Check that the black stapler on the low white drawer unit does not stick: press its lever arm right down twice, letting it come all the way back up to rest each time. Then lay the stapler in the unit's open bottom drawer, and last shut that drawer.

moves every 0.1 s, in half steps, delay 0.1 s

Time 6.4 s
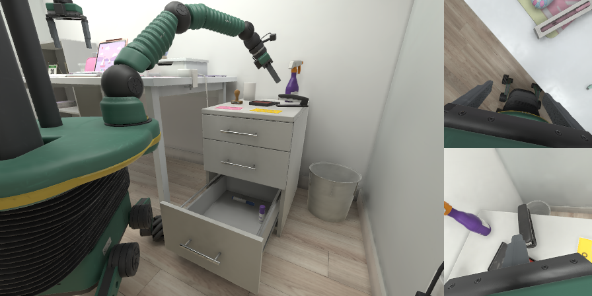C520 R568508500564575516495524403000e459455445 L340472480500600500599500512110e330431408

R512502499504506498500
hold
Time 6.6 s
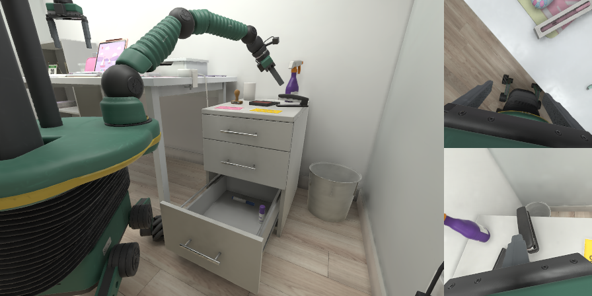C520 R570509500565575515493526404000e461456445 L340472480500600500599500512110e330431408

R498496500500500498500
hold
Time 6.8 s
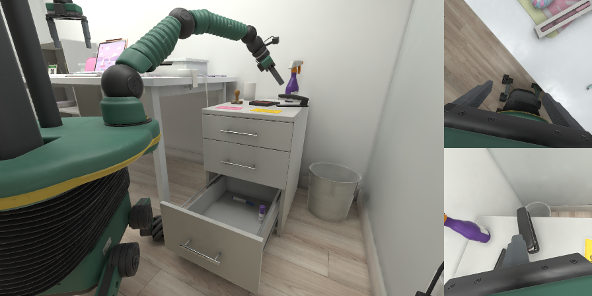C520 R570509500565574515493526404000e460456445 L340472480500600500599500512110e330431408

R498496498
hold
